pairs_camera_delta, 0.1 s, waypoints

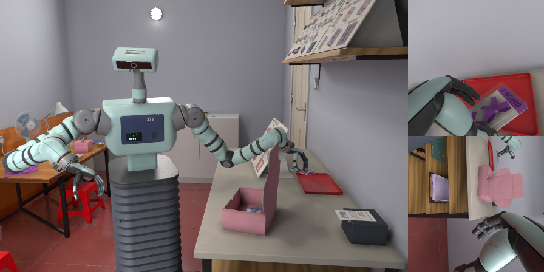R -379 196 1063, 19 93 -33, 95 -8 32, 56, tips 13 5 105, 18 73 105, 4 74 105. L 463 151 1543, 24 97 -2, -81 19 -56, 51, tips 13 -7 105, 18 -70 106, 3 -70 106. Base. Camera 573, -2 -98 -20

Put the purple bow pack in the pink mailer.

R: position x=+0 y=+0 z=+0 rotation rx=+0.2 ry=-0.1 rz=-0.2 grip=+1 thumb thumb_x=+0 thumb_y=+0 thumb_z=+0 index index_x=+0 index_y=-1 index_z=+0 middle middle_x=+0 middle_y=+0 middle_z=+0 | L: position x=-68 y=-9 z=-44 rotation rx=-0.2 ry=+22.4 rz=+7.4 grip=-14 thumb thumb_x=+1 thumb_y=-20 thumb_z=-2 index index_x=+0 index_y=+13 index_z=-1 middle middle_x=+0 middle_y=+8 middle_z=-1 | base forward=+0 left=+0 turn_left=+0.0
